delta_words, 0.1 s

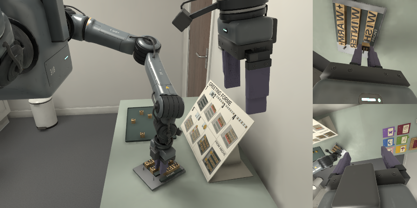R 143 165 365, 15 99 0, 5 -1 -100, 94. L 1 634 700, -8 99 12, 58 14 -80, 21. Base. Camera 697, -1 45 89, 100 2 0

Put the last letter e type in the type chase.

R right 0 L down 4 close 9 B500500500
